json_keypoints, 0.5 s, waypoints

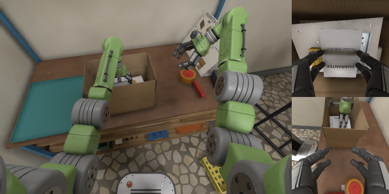R 638 -170 284, -3 67 -74, 97 19 13, 55, tips 19 -36 147, 18 35 146, -18 35 146, -18 -35 146. L 616 144 127, 0 0 -100, -21 98 0, 82, tips 19 49 147, 18 -50 147, -18 -50 147, -18 51 147. Base. Head 0 55. Camera 107 -1 732, 57 0 -82, 0 -100 0
{"right": {"points": [641.8, -250.2, 373.7, 601.5, -177.1, 279.7, 674.2, -163.0, 289.2], "thumb": [18.5, -35.6, 146.6], "index": [18.4, 35.0, 146.4], "middle": [-18.4, 34.8, 146.4], "ring": [-18.4, -34.8, 146.5]}, "left": {"points": [616.4, 143.3, 247.3, 605.6, 193.7, 127.4, 627.2, 93.5, 127.2], "thumb": [18.9, 48.5, 146.9], "index": [18.4, -50.0, 147.0], "middle": [-18.4, -49.8, 147.0], "ring": [-18.4, 50.7, 146.7]}, "base": [0.0, 0.0, 0.000], "head": [-0.001, 0.960]}

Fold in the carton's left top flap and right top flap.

{"right": {"points": [641.8, -225.6, 353.4, 600.6, -148.6, 264.9, 664.5, -135.5, 270.7], "thumb": [18.5, -30.8, 146.7], "index": [18.4, 31.2, 146.7], "middle": [-18.4, 31.4, 146.6], "ring": [-18.4, -30.9, 146.8]}, "left": {"points": [617.1, 143.5, 284.4, 604.7, 200.7, 164.6, 629.3, 87.0, 164.3], "thumb": [18.9, 55.2, 146.9], "index": [18.4, -56.7, 147.0], "middle": [-18.4, -56.8, 147.1], "ring": [-18.4, 56.6, 146.8]}, "base": [-0.2, -0.2, 0.000]}
